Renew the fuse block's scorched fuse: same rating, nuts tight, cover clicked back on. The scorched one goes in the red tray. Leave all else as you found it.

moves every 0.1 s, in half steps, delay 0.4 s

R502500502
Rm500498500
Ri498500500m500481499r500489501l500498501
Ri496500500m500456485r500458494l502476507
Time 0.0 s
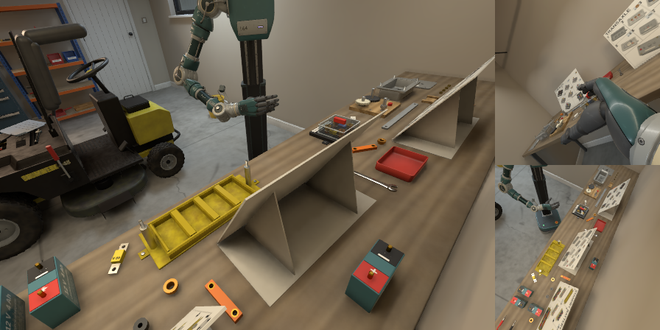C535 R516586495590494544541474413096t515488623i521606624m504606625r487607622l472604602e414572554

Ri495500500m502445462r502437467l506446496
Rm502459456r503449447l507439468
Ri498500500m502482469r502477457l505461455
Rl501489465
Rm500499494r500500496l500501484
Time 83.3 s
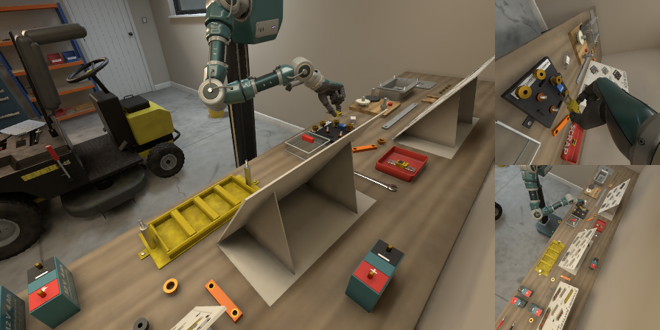C535 R579597458538582457575500566007t515533624i515564625m506545562r490542556l478542551e463567457

hold
hold
hold
hold
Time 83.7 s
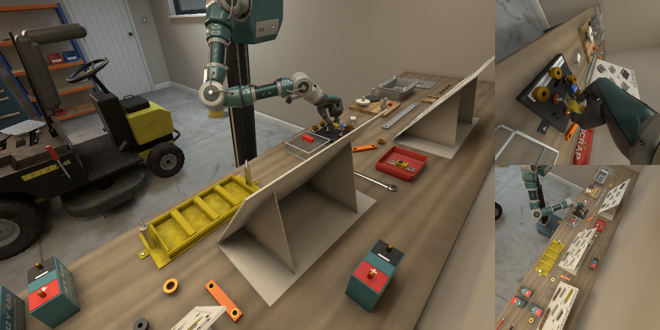C535 R579606459538582457575500566007t515533624i515564625m506545562r490542556l478542551e463568459

hold
hold
hold
hold
R500498500t503521493r500501499
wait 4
R500502502500498500500
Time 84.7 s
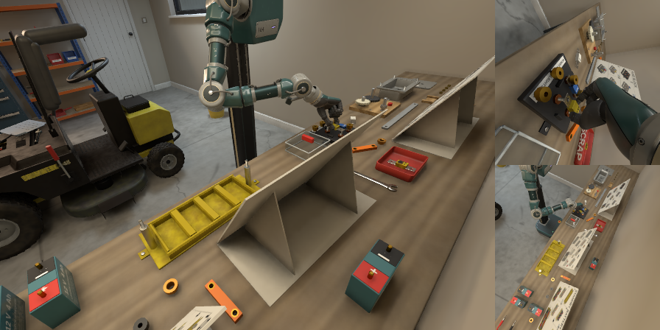C535 R579606458538582457575500566007t515533624i515564625m506545562r490542556l478542551e463568459

R500506502
R500506502
R500506504
R500506504
R500506504
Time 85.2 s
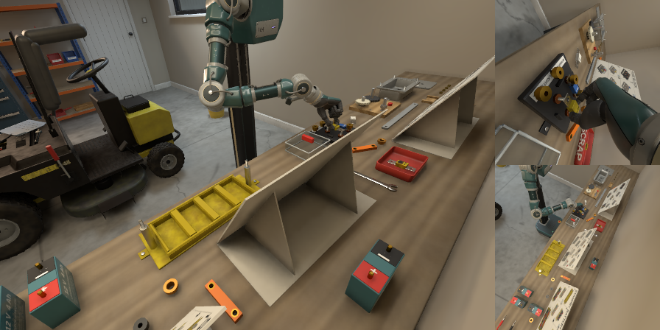C535 R579607458538582458575500567007t516533624i515564625m506545562r490543556l478542551e463568459

R500506504
R500510502
R500514502
R500500502
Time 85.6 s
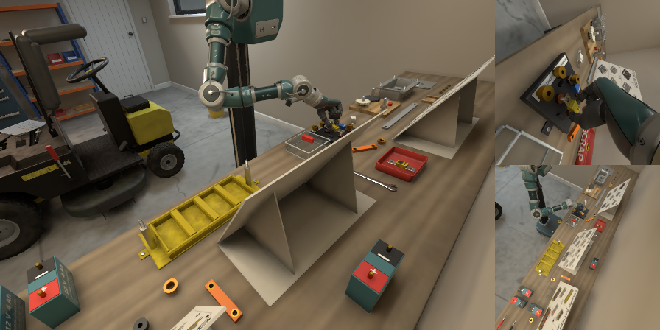C535 R579608458538582458574500567007t515532624i515563625m506545562r490543556l478542551e463568459

R500498502
hold
hold
hold
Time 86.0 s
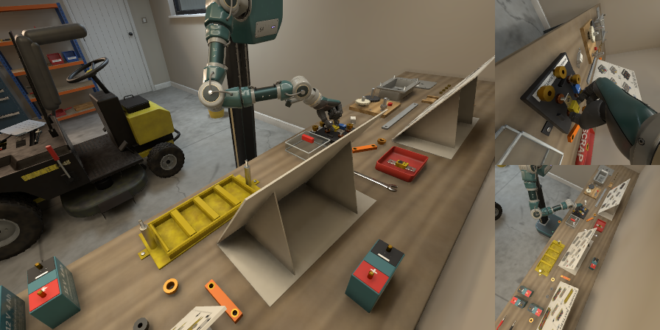C535 R579608458539582457574499567007t515532624i515563625m506545562r490543556l478542551e463568459

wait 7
R500496502
R500496504498498500500
R502496506496498502500
R504498506496498504500
R504500504
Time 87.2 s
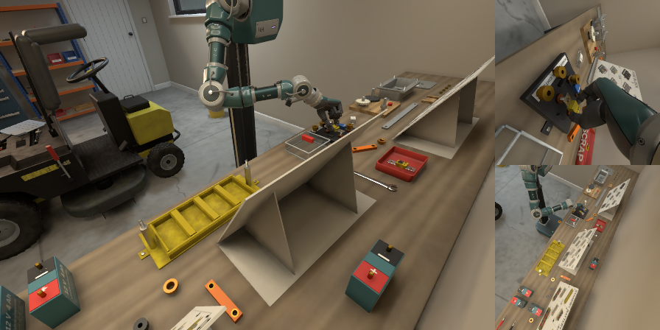C535 R579608458538582458574500567007t515532624i515563625m506545562r490543556l478542551e463568459

R502504502
R500506502
R500506504
R500506504
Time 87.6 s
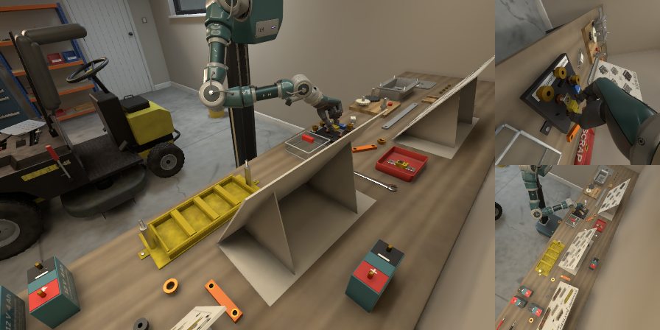C535 R579607459538582457574502568007t516532625i515563625m506545562r490543556l478542551e463568459

R500508502
R500510502
R500510504
R500512504
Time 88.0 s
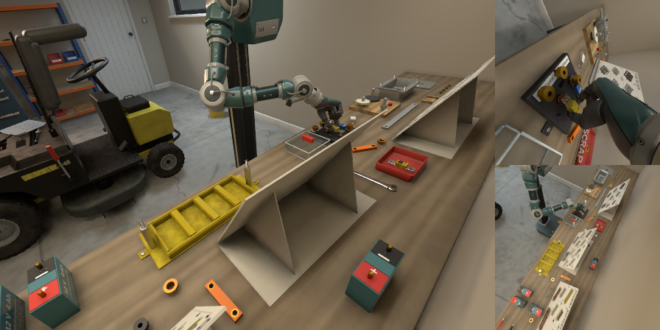C535 R579608459538582456573502568007t516532625i515563625m506545562r490543556l478542551e464568459

R500512502
R500510502
hold
Rt501522493
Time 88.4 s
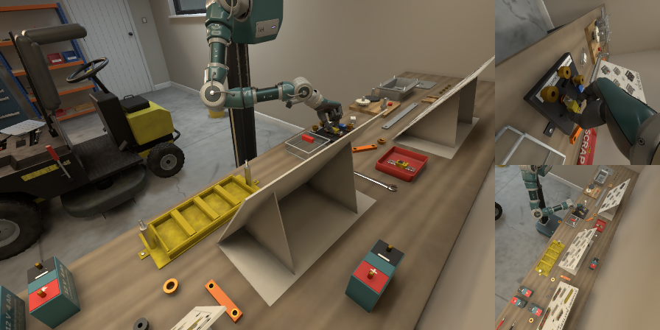C535 R579611459538582456573502568007t516532625i515563625m506545562r490543556l478542551e464569459

hold
hold
hold
R498504502t501513496i502486496
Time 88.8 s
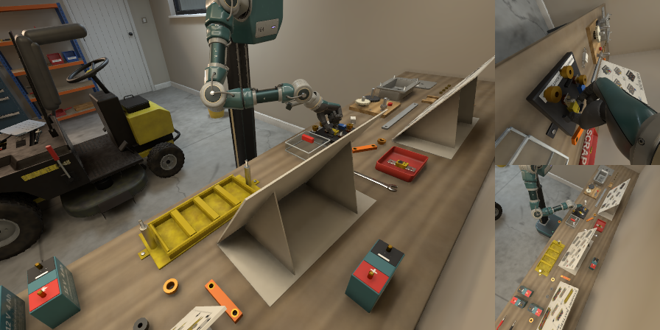C535 R580612459538582456574502568007t516532625i515563625m506545562r490543556l478542551e464569460

Rt500502499i500498499
Rt500499500i500501500
Rt500498500i500501500
R500502502t500498500i500501500
R500496502t501497500i500502500
R500476502t501489500i500507500m500499503r500499502l500499502
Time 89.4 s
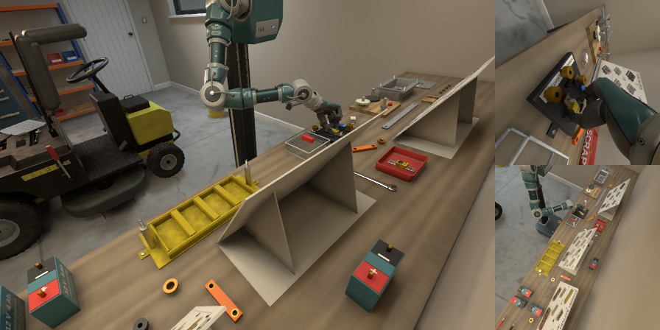C535 R579612459538582457574502568008t515532625i515565625m506545562r490543556l478542551e464569460

R498456504502504500500t501488500m500500504r500499504l500499503
R497456514510514503500t500492500i500503500m500500506r500497505l501498505
R497472522518524505500t500499500i500499500m500500506r500499506l501499503
R496486528522528507500t500502500m500500506l500500502
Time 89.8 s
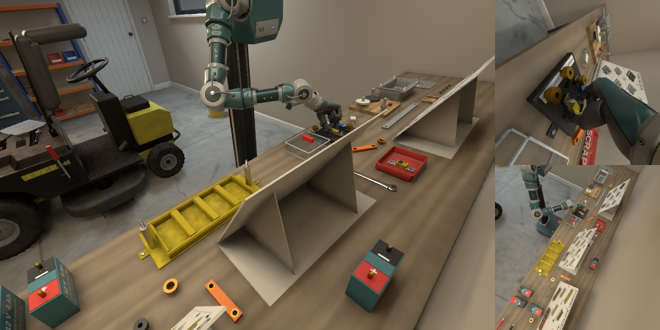C535 R579611459537582456573502568014t515528625i515568626m506545563r490543556l478542552e464569459

R496494528522530507500m500500503r500500504l500500502
R494500528524530507500m500500502r500500502
R494502526524530507500t500501500r500500502l500500502
R494502526524530507500m500500502
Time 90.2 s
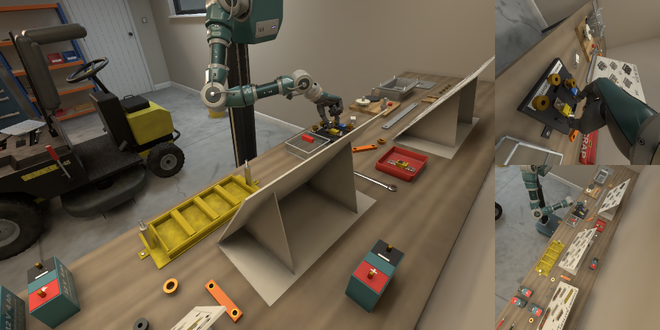C535 R578604462529587461582498557022t515521625i515571626m506545571r490540563l478540556e465571463

R494500526522532507500m500500501l500500501
R494500526522532507500m500499501
R494502526522530507500m500499501
R492502526524530507500l501499501
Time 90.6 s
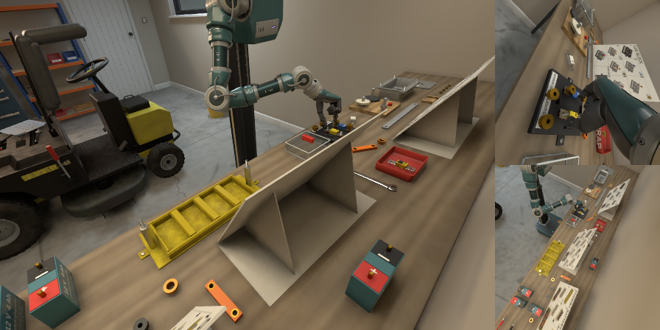C535 R577605467518594470592495540020t515522625i515571626m506544572r490540565l478540558e466574468

R492502526523530509500
R495500524522528507500
R495502522518524507500e510512539
R495502516512518505500
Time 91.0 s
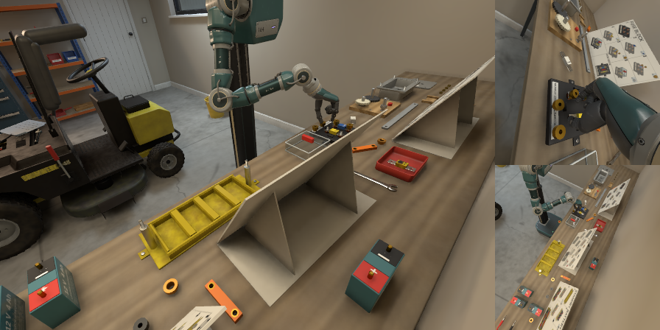C535 R575606473507599485599495515019t515523625i515571626m506543574r490541566l478540559e469579478

R497500512508512502500
R500500506
hold
hold
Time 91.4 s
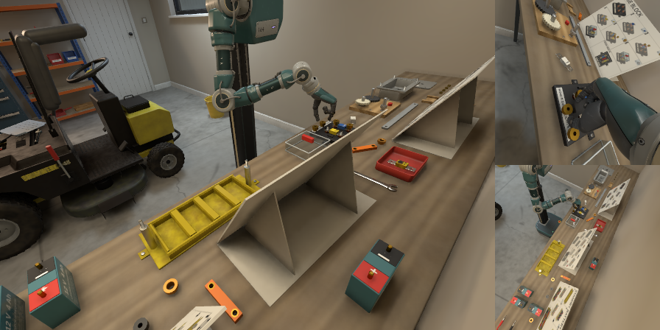C535 R573606477501600497600499498019t515523625i515571626m506543574r490540566l479539560e470581484

hold
hold
hold
R500508504
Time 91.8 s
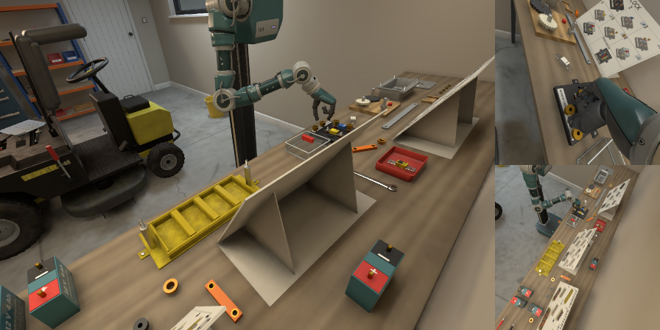C535 R573606478500600500600500494019t515523625i515571626m506543574r490540566l479539560e471582487

R500518506
R498526506
R498526504
R500518504
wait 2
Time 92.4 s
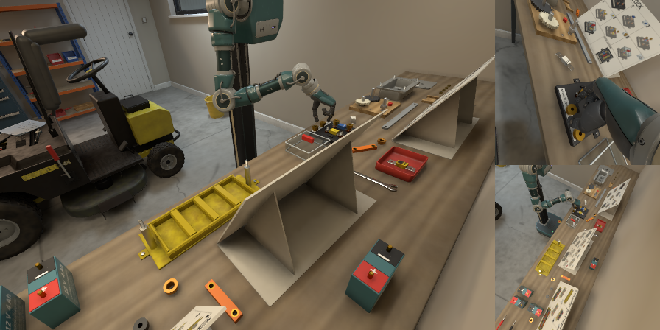C535 R573609478500600500600500494019t515523625i515571626m506543574r490540566l479539560e470582487

R500500502
Rt500503500i500496500
Rt500505500i500494500
Rt500505500i500494500
Rt499505500i500493500
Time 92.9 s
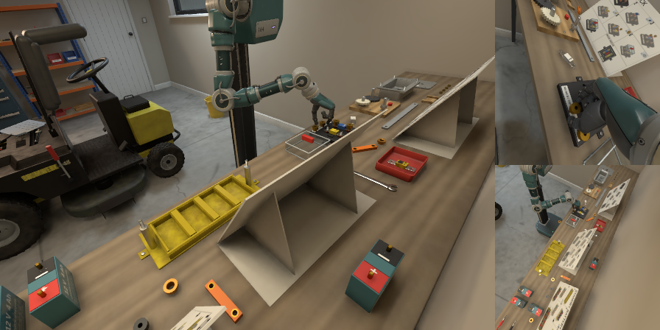C535 R573611478500600500600500494019t515523625i515571626m506543574r490540566l479539560e469582488

Rt499505500i500496500
Rt500504499i501494498
Rt501510497i502488496m500500498r500500498l500500498
Rt502516495i503482494m500500497r500500497
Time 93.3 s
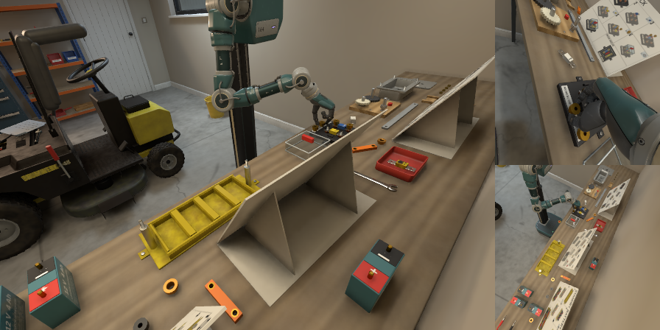C535 R573612478500600500600500494012t515527625i515566626m506543574r490540566l479539560e469582488

R500496502t502518494m500500497l501500497
R500478502t502518494i503483494m500500497r500500497
R502458498m500500497r500500497l501501498
R513450477t501517495m500500497l500500498
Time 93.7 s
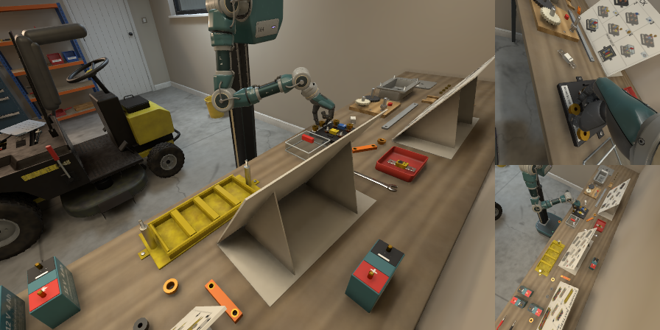C535 R573612478500600500600500494011t515528625i515563625m507544573r490540565l479539558e469582488

R525456451m500500497r500500497l500500498
R535474426
R539490414m500500497r500501497l500501498
R539498416
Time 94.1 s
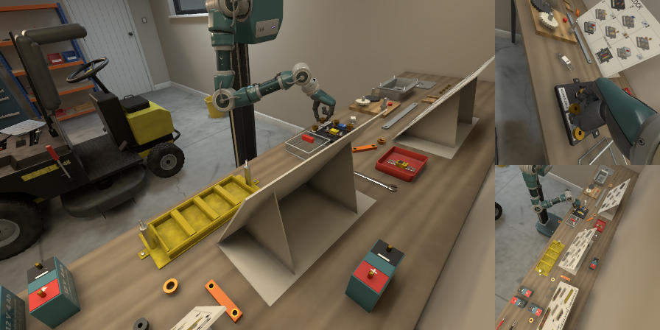C535 R573606478500600500600500494010t515529624i516563625m507544569r490540561l479540556e470582487

R532500428t502517495m500500497l500501498
R521508453m500501498r499501498
R509516477
R504512494m500501499l500501499
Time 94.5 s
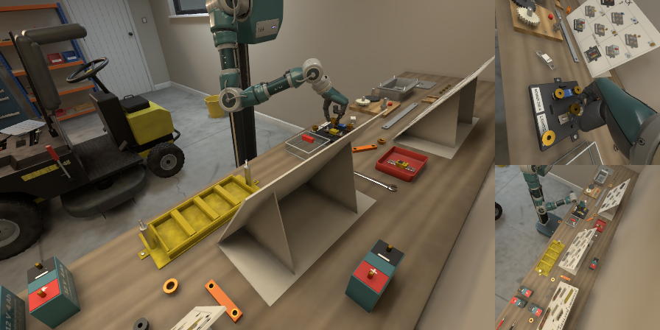C535 R582602460500600500600500495010t515529624i516563625m507544565r490541558l479540553e481578475

hold
Rr500502499
R500500504
hold
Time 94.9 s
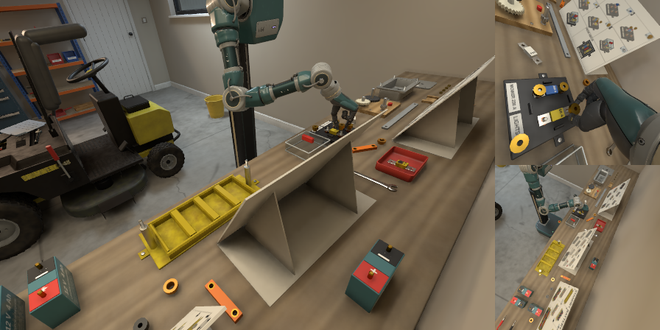C535 R584604453500600500600500495010t516529624i516563625m507545563r490542556l478541552e483577472

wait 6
R502500504
R506502502
R506502502
R504502502
R502504502
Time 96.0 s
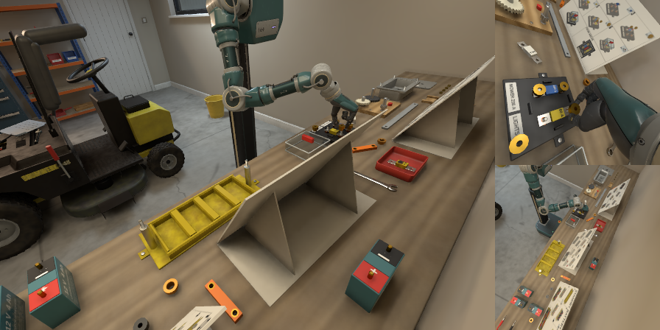C535 R585604453500600500600500494010t516529624i516563625m507545563r490543556l478542551e483577472

R500504502
R500504502
R500504504
R500504504
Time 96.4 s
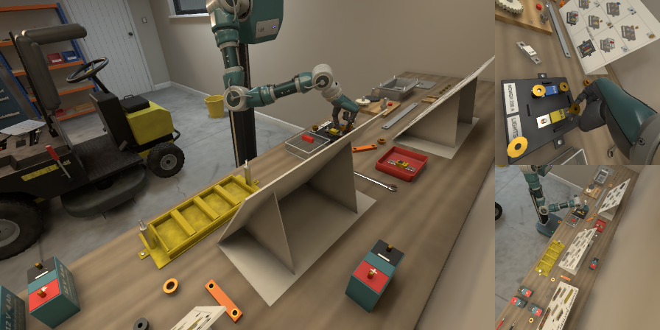C535 R586605453500600500600500495010t516529624i516563625m507545563r490543556l478542551e484577472

R500504504
R500506502
R500506502
R500508502
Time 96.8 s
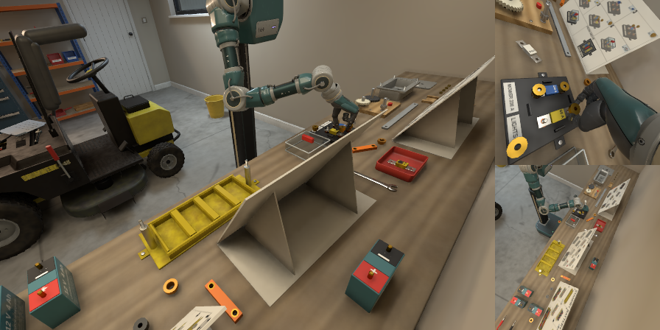C535 R586606453500600500600500495010t516529624i516563625m507545563r490543556l478542551e484577472

R500508502
R500508502
hold
hold
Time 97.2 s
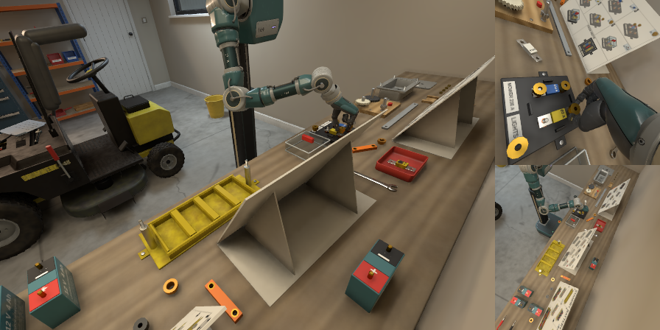C535 R585607453500600500600500495010t516529624i516563625m507545563r490543556l478542551e484577473

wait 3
R500502504t501509498i501492498
Rt501500500i500499500
Rt500499500i500501500
R498500504t500499500i500501500
R488498503t500498500i500502500
R476494501t500497500i500502500
R473496490t500496500i500504499m500499504r500498504l500499503
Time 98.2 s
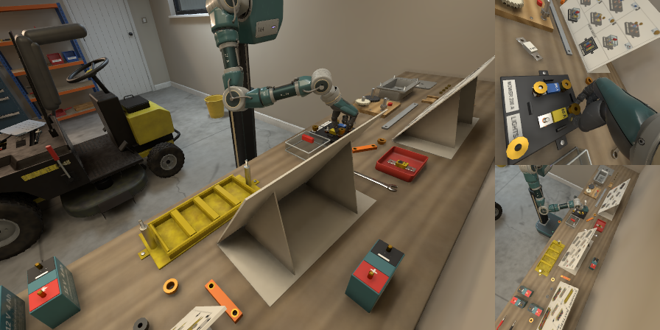C535 R585608453500600500600500494012t516527624i516564626m507545563r490543556l478542551e483577473

R473498482i500500499m500499506
R465498484m500500506r500498507l501498506
R456498497t499500500i500491498m499500506r500500504l500499503e466502506
R463500516i501488498m499500505r500500504l500500503
